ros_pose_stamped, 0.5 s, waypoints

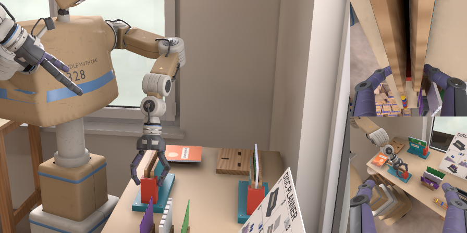R 286 -319 1265, 38 64 -66, 76 -63 -17, 126, tips 0 -74 146, 0 74 147. L 364 -77 892, 10 -33 -94, 96 29 -1, 54, tips 0 35 146, 0 -35 147. Base. Camera 954 -1121 1500, -41 86 -31, 90 43 0
right_pose: {position: {x: 0.2864, y: -0.3193, z: 1.2650}, orientation: {x: -0.841, y: -0.354, z: -0.330, w: 0.242}}
right_gripper: {position: 0.1261}
right_thumb: {thumb_x: 0.0000, thumb_y: -0.0744, thumb_z: 0.1461}
right_index: {index_x: 0.0000, index_y: 0.0736, index_z: 0.1467}
left_pose: {position: {x: 0.3644, y: -0.0771, z: 0.8921}, orientation: {x: 0.585, y: 0.792, z: -0.106, w: 0.139}}
left_gripper: {position: 0.0537}
left_thumb: {thumb_x: 0.0000, thumb_y: 0.0351, thumb_z: 0.1459}
left_index: {index_x: 0.0000, index_y: -0.0352, index_z: 0.1465}
base: {forward: 0.0000, left: 0.0000, turn_left: 0.000}

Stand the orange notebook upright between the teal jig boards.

right_pose: {position: {x: 0.2863, y: -0.3195, z: 1.2650}, orientation: {x: -0.841, y: -0.354, z: -0.330, w: 0.242}}
left_pose: {position: {x: 0.3645, y: -0.0720, z: 0.9529}, orientation: {x: 0.576, y: 0.797, z: -0.114, w: 0.142}}
left_gripper: {position: 0.0563}
left_thumb: {thumb_x: 0.0000, thumb_y: 0.0358, thumb_z: 0.1459}
left_index: {index_x: 0.0000, index_y: -0.0363, index_z: 0.1465}
base: {forward: 0.0003, left: 0.0000, turn_left: 0.000}
